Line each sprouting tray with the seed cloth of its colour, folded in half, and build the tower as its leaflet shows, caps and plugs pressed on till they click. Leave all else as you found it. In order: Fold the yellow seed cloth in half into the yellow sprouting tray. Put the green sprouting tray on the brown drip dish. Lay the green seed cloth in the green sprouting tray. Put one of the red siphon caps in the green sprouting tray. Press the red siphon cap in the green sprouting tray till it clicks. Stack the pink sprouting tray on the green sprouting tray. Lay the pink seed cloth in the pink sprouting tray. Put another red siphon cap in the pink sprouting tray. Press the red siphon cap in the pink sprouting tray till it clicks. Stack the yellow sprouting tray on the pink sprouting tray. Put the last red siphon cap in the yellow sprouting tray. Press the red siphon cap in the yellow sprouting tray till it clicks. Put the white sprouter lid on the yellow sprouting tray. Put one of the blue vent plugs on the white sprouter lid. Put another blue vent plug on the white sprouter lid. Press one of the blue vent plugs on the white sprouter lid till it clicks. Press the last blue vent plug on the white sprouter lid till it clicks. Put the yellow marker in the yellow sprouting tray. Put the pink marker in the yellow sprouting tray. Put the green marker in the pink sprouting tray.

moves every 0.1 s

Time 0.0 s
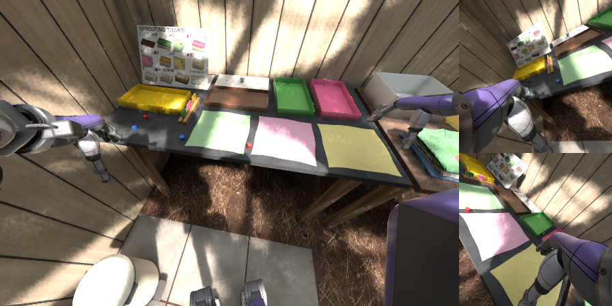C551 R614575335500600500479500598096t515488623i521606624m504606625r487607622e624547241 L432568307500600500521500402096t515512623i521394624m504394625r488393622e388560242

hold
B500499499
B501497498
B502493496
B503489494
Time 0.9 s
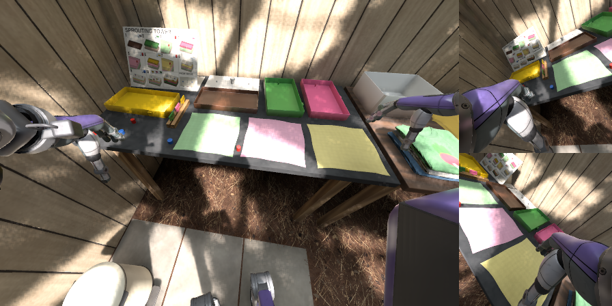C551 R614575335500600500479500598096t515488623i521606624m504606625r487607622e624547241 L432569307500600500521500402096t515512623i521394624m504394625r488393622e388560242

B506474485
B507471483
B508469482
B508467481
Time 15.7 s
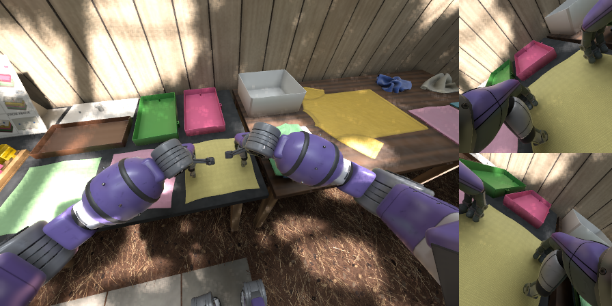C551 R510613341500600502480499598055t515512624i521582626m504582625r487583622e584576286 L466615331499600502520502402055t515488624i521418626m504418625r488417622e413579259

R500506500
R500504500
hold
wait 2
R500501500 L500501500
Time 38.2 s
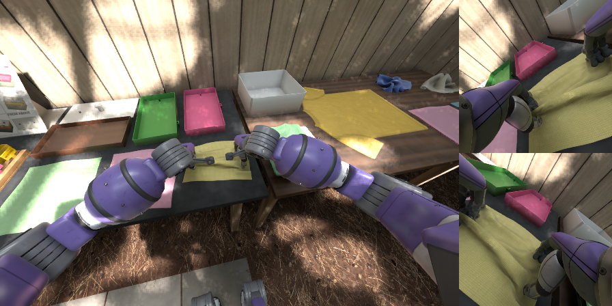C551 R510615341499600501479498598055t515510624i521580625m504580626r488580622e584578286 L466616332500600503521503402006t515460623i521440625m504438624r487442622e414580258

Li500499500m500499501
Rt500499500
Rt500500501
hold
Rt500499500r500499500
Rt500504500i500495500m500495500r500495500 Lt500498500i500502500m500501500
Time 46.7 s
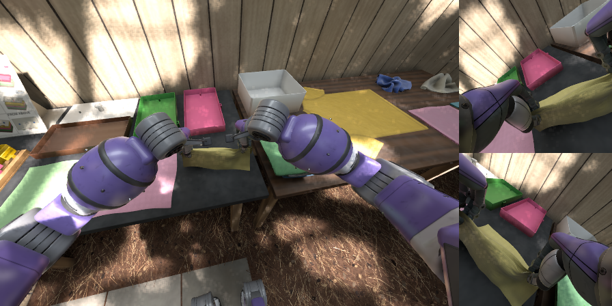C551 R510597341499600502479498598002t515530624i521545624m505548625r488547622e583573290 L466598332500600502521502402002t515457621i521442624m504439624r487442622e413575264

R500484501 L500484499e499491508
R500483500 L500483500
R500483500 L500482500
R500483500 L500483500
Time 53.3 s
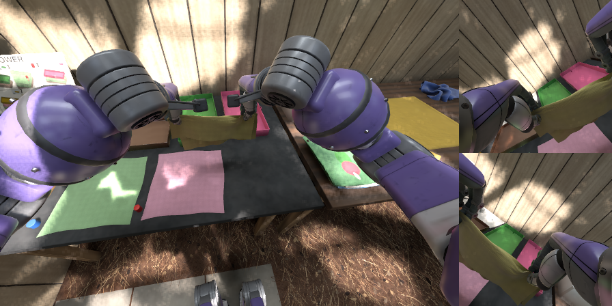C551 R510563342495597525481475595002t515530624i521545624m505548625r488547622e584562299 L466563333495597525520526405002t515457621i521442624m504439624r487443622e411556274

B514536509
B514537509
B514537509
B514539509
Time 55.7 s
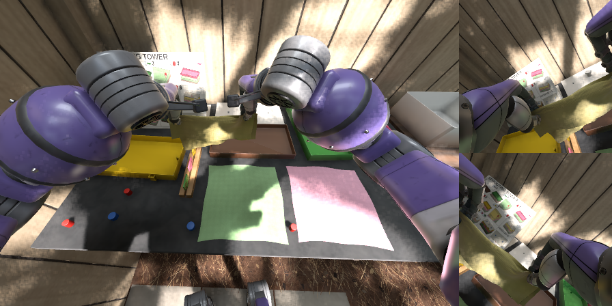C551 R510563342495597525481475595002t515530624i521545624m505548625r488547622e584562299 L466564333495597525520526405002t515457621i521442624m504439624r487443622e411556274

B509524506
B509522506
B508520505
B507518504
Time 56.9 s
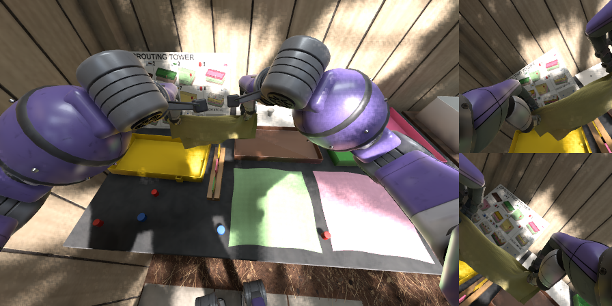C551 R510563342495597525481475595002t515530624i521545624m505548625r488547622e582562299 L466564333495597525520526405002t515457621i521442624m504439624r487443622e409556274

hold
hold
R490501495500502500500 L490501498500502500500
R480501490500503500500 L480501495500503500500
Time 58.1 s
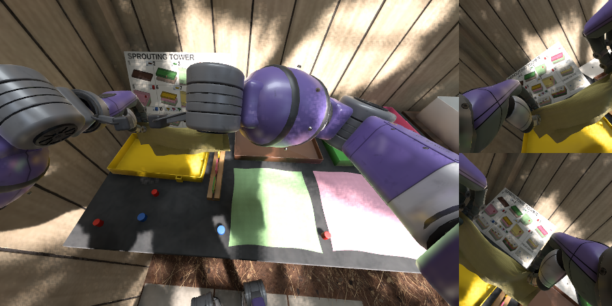C551 R488565331498597526492474596002t515530624i521545624m505548625r488547622e561549312 L444565328498597526508526404002t515457621i521442624m504439624r487443622e389554252

R476501489499503500500e477462512 L475501494500503500500
R476501488500504500500e473465509 L476501494500503500500
R477501488500504501500e472470506 L476502495500504500500
R477501489500504501500e471474503 L476502495500504500500
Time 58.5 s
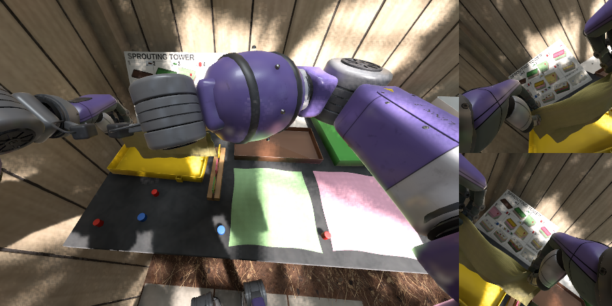C551 R477566326499597526499474597002t515530624i521545624m505548625r488547622e550534316 L432566325499597526502526403002t515457621i521442624m504439624r487443622e382550239

R477501489500503500500e468477500 L476501494500504500500
R477501489500503500500e469480498 L477501495500503500500
R477502488499503500500e468484496 L477502495500503500500
R476502488499504500500e469485495 L476501495500504501500
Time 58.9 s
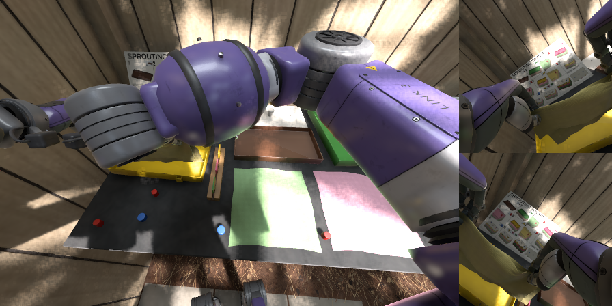C551 R467566321500597526504474597002t515530624i521545624m505548625r488547622e536525315 L422566322500597526497526403002t515457621i521442624m504439624r487443622e378544228

R476502488500504500500e468488493 L476503494500504501500
R477500489500503501500e471490492 L477502494500504500500
R477502489500503501500e472492491 L477502494500503500500
R479502490500503501500e473494490 L478502495500503500500
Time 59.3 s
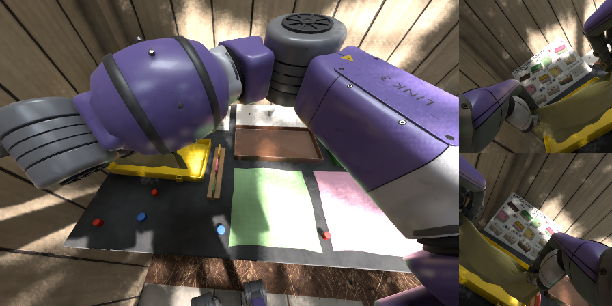C551 R457567316501597526509474596002t515530624i521545624m505548625r488547622e523521312 L412567320501597526491526404002t515457621i521442624m504439624r487443622e376536218

R487508493499502500500e484500494 L486508497499502500500
R496514498 L495514500
R500517501498500500500 L500517501498500500500
R501517501 L501517501498500500500
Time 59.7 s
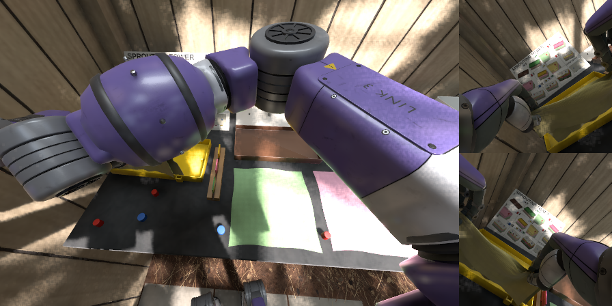C551 R454573315502597524510476597002t515530624i521545624m505548625r488547622e518523310 L409573319501597524490524403002t515457621i521442624m504439624r487443622e376535215

R500517500498500501500 L500517500498500500500
R500517500 L500517500498500500500
R500517501498500500500 L500517500
R500516501 L501516500499500500500
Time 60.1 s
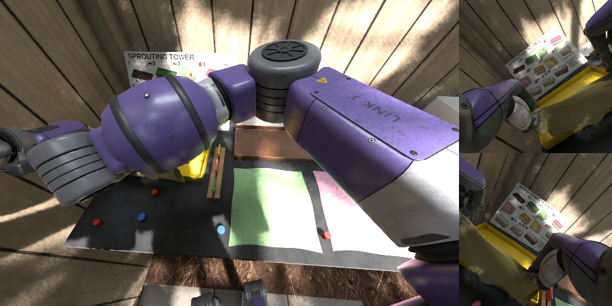C551 R454581315501598521511479597002t515530624i521545624m505548625r488547622e519528311 L409581319501598522490522403002t515457621i521442624m504439624r487443622e376537216

R500509500 L500510500
R500503499 L500503500499500500500
hold
hold
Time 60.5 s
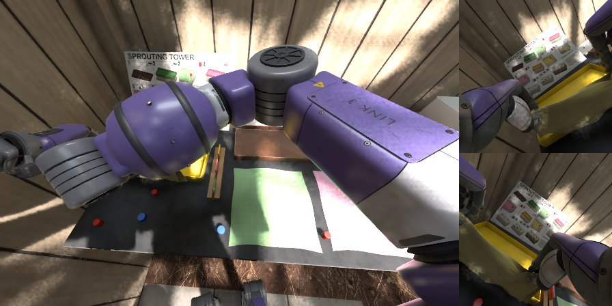C551 R454582315501598521510479597002t515530624i521545624m505548625r488547622e519529311 L409582319501598521490521403002t515457621i521442624m504439624r487443622e377539217

R501502504499500500500 L500502505
R501505508 L501504509
R501506511499500500500e506508502 L501506510499500501500
R501505510e507511502 L501505510
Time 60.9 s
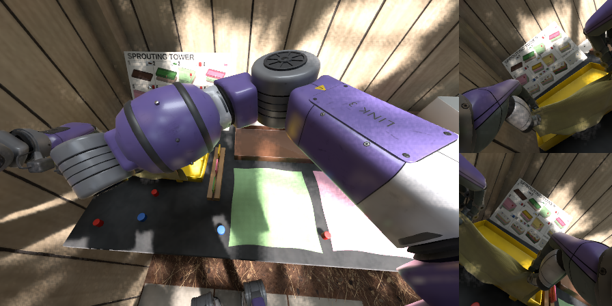C551 R455584318501598520510480597002t515530624i521545624m505548625r488547622e520531311 L410584323501598520490520403002t515457621i521442624m504439624r487443622e377542220

R501505509 L501505510
R501506509499500500500 L501505509
R501506509 L501505509499500500500
R501506509 L501505510
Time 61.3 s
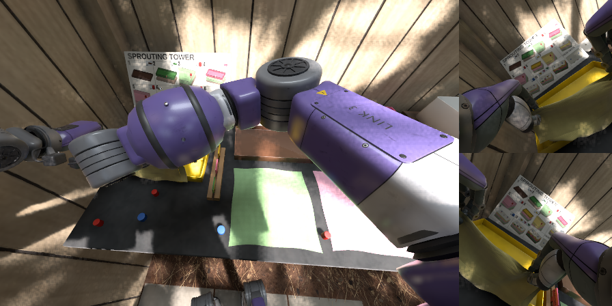C551 R455587322501598519510481598002t515530624i521545624m505548625r488547622e523533312 L410586327501598519490519402002t515457621i521442624m504439624r487443622e378546224

R502505509499500500500 L501506510
R502505509 L501506509499500500500
R501506509 L501506510
R501506510499500500500 L501505510
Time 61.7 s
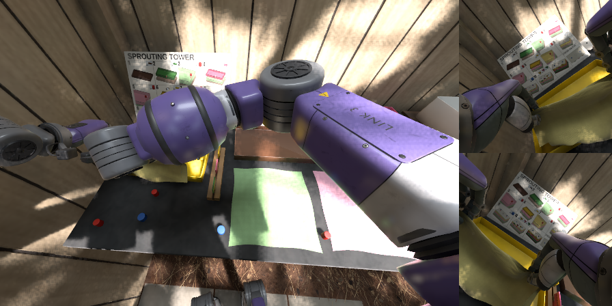C551 R456589326501598518510482598002t515530624i521545624m505548625r488547622e524534312 L411589331501598518490518402002t515457621i521442624m504439624r487443622e380550229

R501507508 L500506508e502503507
R501508506 L500508507e502503507
R501509506 L500509507e503505506
R501509506 L501509507
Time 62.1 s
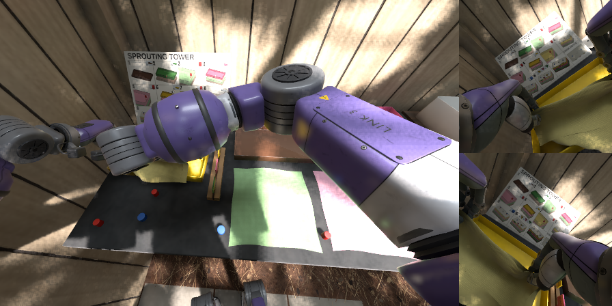C551 R456593329501599517511483598002t515530624i521545624m505548625r488547622e525536312 L411592335501598518490518402002t515457621i521442624m504439624r487443622e381552232

R501509506 L501509507
R501509506 L501509506
R501509506 L500509506
R501509506 L501509506
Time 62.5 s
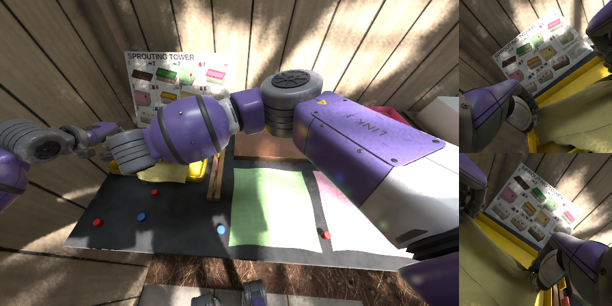C551 R456597332501599517510483598002t515530624i521545624m505548625r488547622e526538312 L411597337501598518490518402002t515457621i521442624m504439624r487443622e383554234

R500509506 L501509507
R500509506 L501509507
R501509506 L500509507
R501508506 L500508507
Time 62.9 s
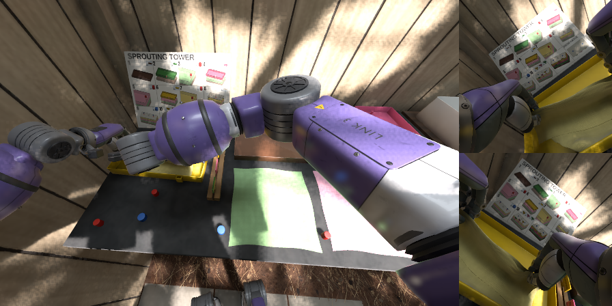C551 R457601334501599517510483598002t515530624i521545624m505548625r488547622e526540312 L411601340501598518490518402002t515457621i521442624m504439624r487443622e384557237

R501507506 L501508507
R500507506 L501507507
R500506506 L501506507500501501500
R501506506500501501500 L501506506
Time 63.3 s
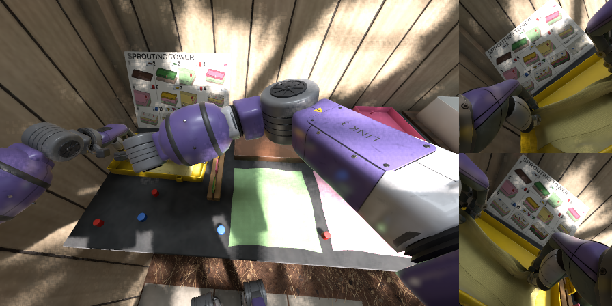C551 R457603337501599517511483598002t515530624i521545624m505548625r488547622e527542312 L412603343500598518489518402002t515457621i521442624m504439624r487443622e386559239

R501506505 L500506506500501500500
R501506505500501500500 L501506507
R500505506 L501506507500501500500
R500506506501501500500 L501507507
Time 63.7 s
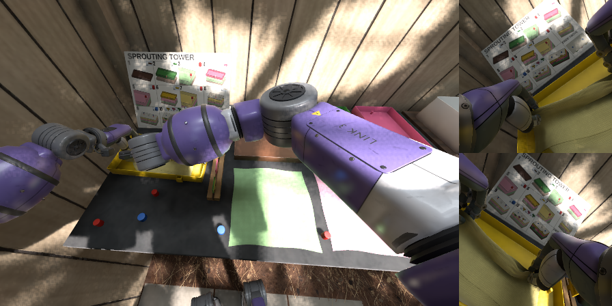C551 R457606339501599517512483598002t515530624i521545624m505548625r488547622e527543311 L412606346501598518487518402002t515457621i521442624m504439624r487443622e388561242

R500506506 L500507507500501500500
R500505505500501500500 L500506506
R501503503 L500503504
hold
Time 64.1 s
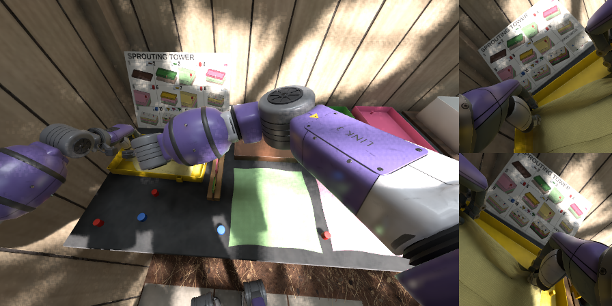C551 R457608341501599517513483598002t515530624i521545624m505548625r488547622e526544311 L412608348501598518486518402002t515457621i521442624m504439624r487443622e389562244

R500500500 L500500500
hold
hold
Le504508499
Le509518498
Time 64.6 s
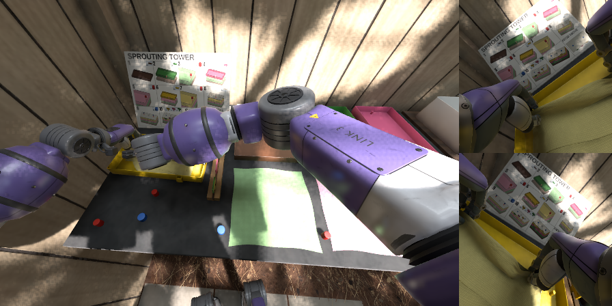C551 R457608341501599517513483598002t515530624i521545624m505548625r488547622e526545311 L412608348501598518487517402002t515457621i521442624m504439624r487443622e390563244

Le513523498
Le516524499
Le518524500
Le521525501
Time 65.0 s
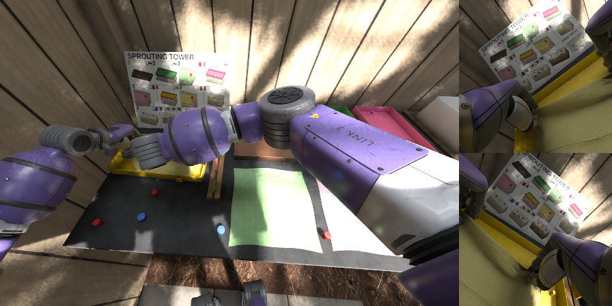C551 R457608341501599517513483598002t515530624i521545624m505548625r488547622e526544311 L412608348501598518486518402002t515457621i521442624m504439624r487443622e396573243

Le523524502
Le525522504
Le524520504
hold
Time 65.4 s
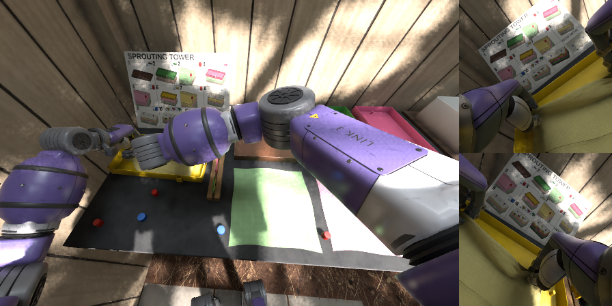C551 R457608341501599517513483598002t515530624i521545624m505548625r488547622e526544311 L412608348501598518487518402002t515457621i521442624m504439624r487443622e407583245

hold
R500500500 Le502501501
hold
hold
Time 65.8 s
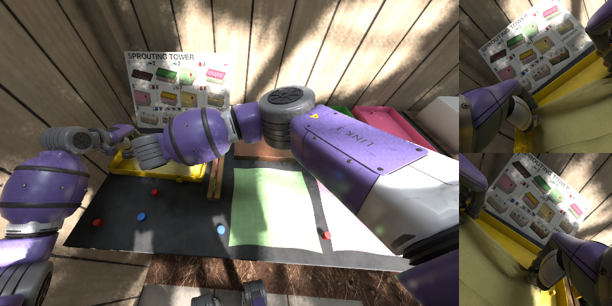C551 R457608341501598517513483598002t515530624i521545624m505548625r488547622e526545311 L412608348501598518486518402002t515457621i521442624m504439624r487443622e408584245

R500494498499500500500 L499493497499500500500
R500488495498500500500 L499487494498499500500
R500485494498499501500 L499484493498499500500
R500485494498499500500 L499484493498499500500
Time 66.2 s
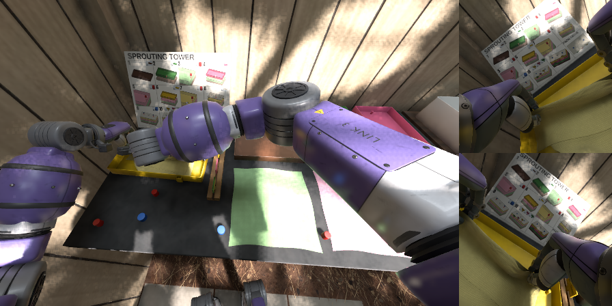C551 R457603339500599515513485598002t515530624i521545624m505548625r488547622e527543312 L412603346501599515487515402002t515457621i521442624m504439624r487443622e406583245

R499485495497499500500 L499483494497499500500
R499486495497499500500 L499483494
R500486495498499500500 L499484494498500500500
R500485494498499500500e501489502 L499485493497499500500
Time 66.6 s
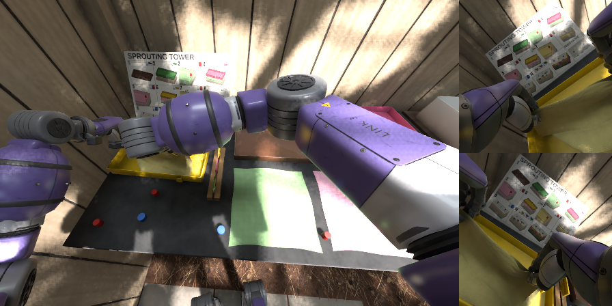C551 R457597337500599511511489599002t515530624i521545624m505548625r488547622e528540313 L412596343500599512488512401002t515457621i521442624m504439624r487443622e404580246

R500486494497499500500 L499484493497499500500
R500486495 L499484493498499500500
R499486495499500500500 L499485493
R499485494 L499484493499500500500
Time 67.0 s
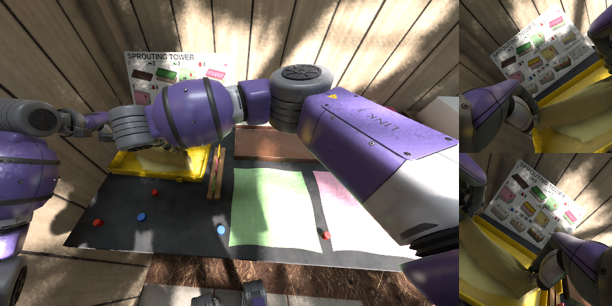C551 R457591334500600509511491599002t515530624i521545624m505548625r488547622e529536313 L411589340500600509490509401002t515457621i521442624m504439624r487443622e402578246

R499485492 L499483492
R499485493 L499484492
R499485493 L499485492
R499485493 L499485492
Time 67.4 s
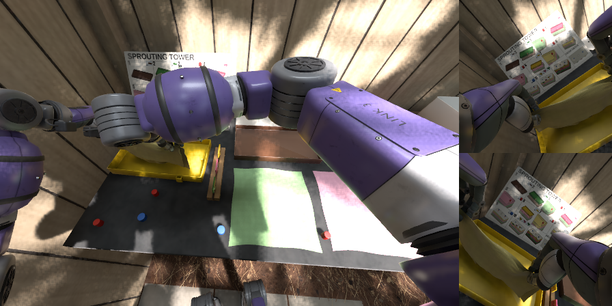C551 R456584331500600509511491599002t515530624i521545624m505548625r488547622e528533313 L411582336500600509489509401002t515457621i521442624m504439624r487443622e400576246

R499486493 L499485492
R500485494e498489500 L499484493
R499485493e498487500 L499484493
R499487494e498486500 L499486493
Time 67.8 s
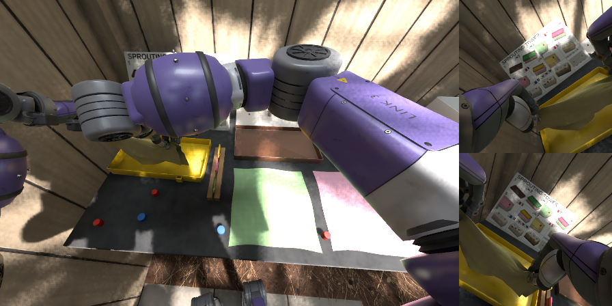C551 R456578328500600509511491599002t515530624i521545624m505548625r488547622e527529313 L410576333500600509490509401002t515457621i521442624m504439624r487443622e398573246

R500492496e499490500 L500491495
hold
R500499500
hold
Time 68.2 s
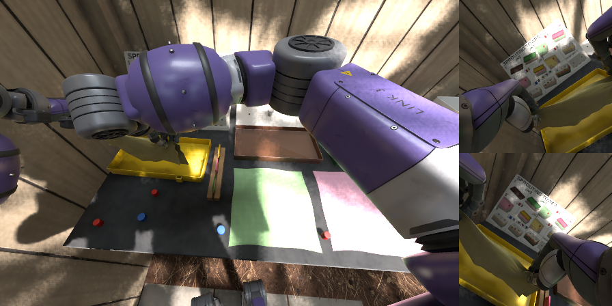C551 R456576327500600509511491599002t515530624i521545624m505548625r488547622e527526313 L411574332500600509489509401002t515457621i521442624m504439624r487443622e397572246

hold
hold
hold
hold
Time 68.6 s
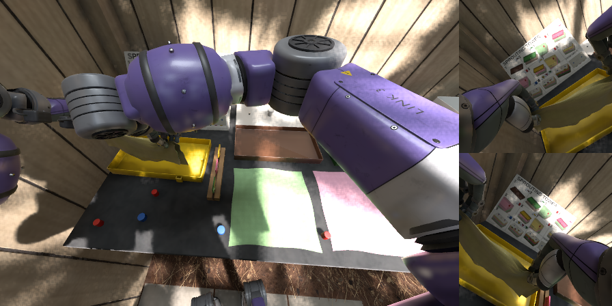C551 R456576327500600509511491599002t515530624i521545624m505548625r488547622e527526313 L411574332500600509489509401002t515457621i521442624m504439624r487443622e397572246

hold
hold
hold
hold
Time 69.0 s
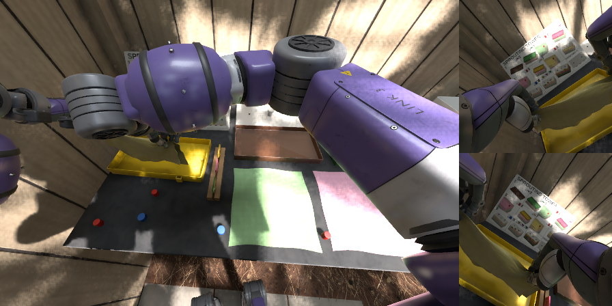C551 R456576327500600509511491599002t515530624i521545624m505548625r488547622e527526313 L411574332500600509489509401002t515457621i521442624m504439624r487443622e397572246

hold
hold
hold
hold
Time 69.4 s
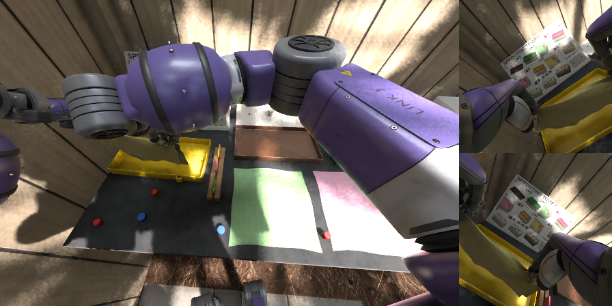C551 R456576327500600509511491599002t515530624i521545624m505548625r488547622e527526313 L411574332500600509489509401002t515457621i521442624m504439624r487443622e397572246

hold
hold
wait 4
R499500493e497494499 L499500493
R498500486e494488498 L498501486
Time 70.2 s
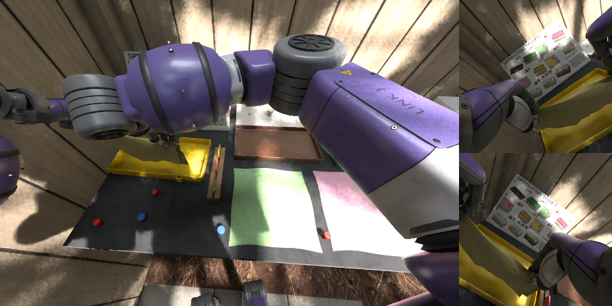C551 R456576326500600509511491599002t515530624i521545624m505548625r488547622e527526313 L410574331500600509489509401002t515457621i521442624m504439624r487443622e397573245

R498500482 L497501482
R498501482 L498501482
R498501482e493507498 L498501483
R498500483 L498501483
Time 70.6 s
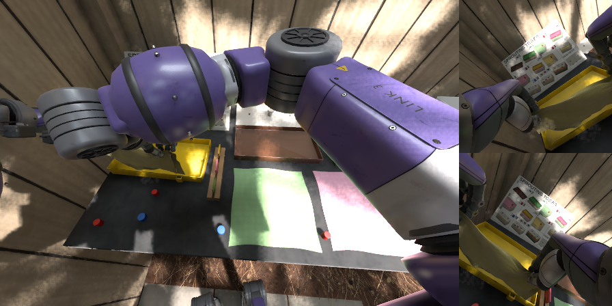C551 R455576319500600509511491599002t515530624i521545624m505548625r488547622e524525312 L409575323500600509490509401002t515457621i521442624m504439624r487443622e395574238

R498500483 L498500483
R498501483 L498500483
R498501483499499499500 L499501483e500504486
R498501484 L498503484
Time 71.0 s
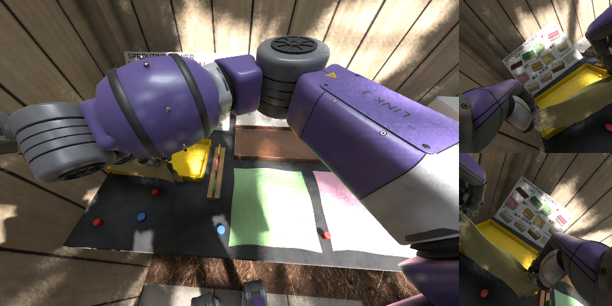C551 R454577311500600508510492599002t515530624i521545624m505548625r488547622e520526311 L409575316500600509489509401002t515457621i521442624m504439624r487443622e394575231

R499506490 L499508491499500500500
R500511497499500500500 L500512497498500500500
R500514501 L500515500
R500514501498500500500 L500516501498500500500
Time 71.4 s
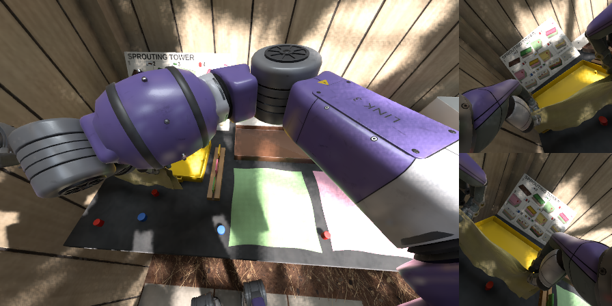C551 R454580309501600507510493599002t515530624i521545624m505548625r488547622e519529311 L408579313500600507490507401002t515457621i521442624m504439624r487443622e394577227

R500514500498500500500 L500515501
R500513501 L500514500499500500500
R500508501 L500509500499500500500
hold
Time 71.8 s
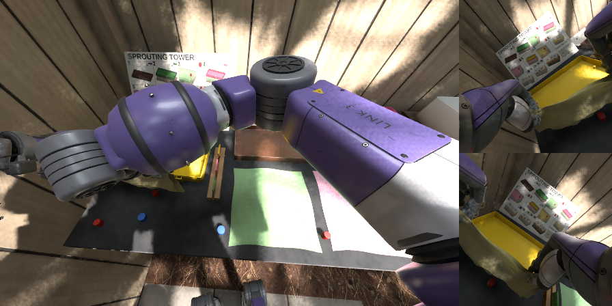C551 R454586309501600505510495599002t515530624i521545624m505548625r488547622e520532311 L408585314500600505489505401002t515457621i521442624m504439624r487443622e396578226

hold
hold
R501501503499500500500 L500501503
R501503506 L501503507499500500500
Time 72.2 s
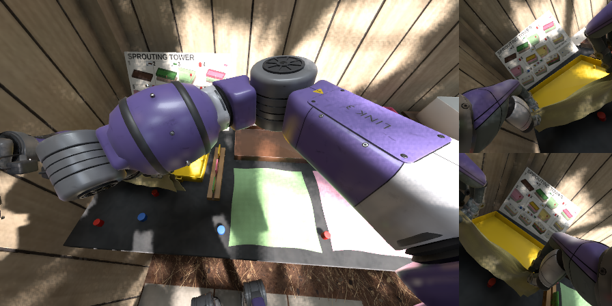C551 R454586309501600505510495599002t515530624i521545624m505548625r488547622e520532311 L408585314500600505489505401002t515457621i521442624m504439624r487443622e396578226

R501504508499500501500 L501504508
R501504508498500501500e505498502 L501504508499500500500
R501504508 L501504508
R501503508499500500500 L501504508499500501500
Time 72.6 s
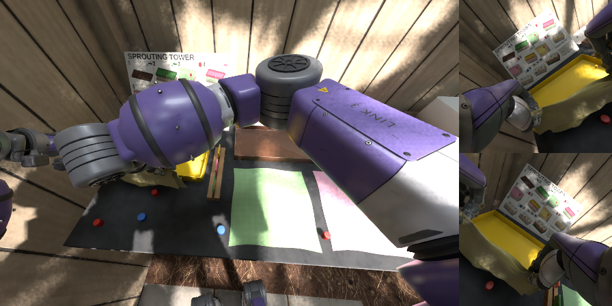C551 R454587312500600503510497599002t515530624i521545624m505548625r488547622e522532312 L409587317501600504489504401002t515457621i521442624m504439624r487443622e396578230

R501503507499500500500 L500504508
R501504507 L501504508499500500500
R501504508499500500500 L501504508
R501504508498501500500 L501504507499500500500
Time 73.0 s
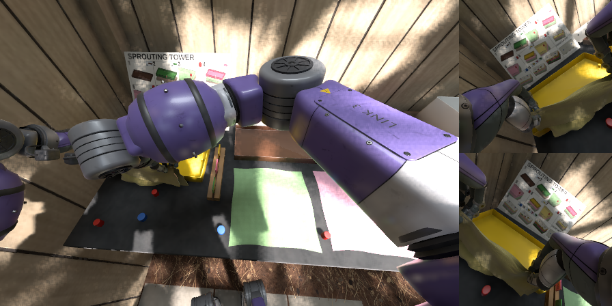C551 R454589315500600502510498599002t515530624i521545624m505548625r488547622e524533312 L409589320500600502489502401002t515457621i521442624m504439624r487443622e397578233

R501504508 L500504507499500500500
R501504507499500500500 L501504508499500500500
R501503507 L501504508
R501503507 L501503508
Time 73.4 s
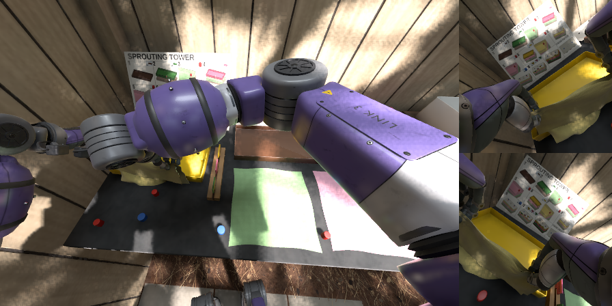C551 R455591319500600500511500599002t515530624i521545624m505548625r488547622e525534312 L410591324500600501489501401002t515457621i521442624m504439624r487443622e398578236

R501504507 L501503507
R501504507 L501503507
R501504507 L500503508
R501504507 L500503508
